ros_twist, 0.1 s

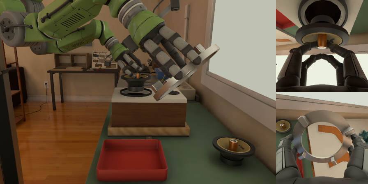R 499 -529 325, 56 -45 -70, -35 -89 29, 126, tips 19 -81 142, 18 82 142, -18 82 141, -18 -81 143. L 504 -48 251, 63 -37 -68, 50 87 0, 19, tips 19 17 145, 18 -18 145, -18 -5 141, -18 5 141. Base. Camera 325 -914 395, 20 95 -25, 98 -20 2

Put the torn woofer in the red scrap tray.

right_twist: {linear: {x: 0.000, y: 0.000, z: 0.000}, angular: {x: 0.00, y: 0.00, z: 0.00}}
right_gripper: {position: 0.126}
right_thumb: {thumb_x: 0.000, thumb_y: 0.000, thumb_z: 0.000}
right_index: {index_x: 0.000, index_y: 0.000, index_z: 0.000}
right_middle: {middle_x: 0.000, middle_y: 0.000, middle_z: 0.000}
right_ring: {ring_x: 0.000, ring_y: 0.000, ring_z: 0.000}
left_twist: {linear: {x: -0.005, y: 0.003, z: 0.009}, angular: {x: 0.00, y: 0.00, z: 0.00}}
left_gripper: {position: 0.004}
left_thumb: {thumb_x: 0.000, thumb_y: 0.000, thumb_z: 0.000}
left_index: {index_x: 0.000, index_y: 0.000, index_z: 0.000}
left_middle: {middle_x: 0.000, middle_y: 0.000, middle_z: 0.000}
left_ring: {ring_x: 0.000, ring_y: 0.000, ring_z: 0.000}
cmd_vel: {linear: {x: 0.000, y: 0.000}, angular: {z: 0.00}}
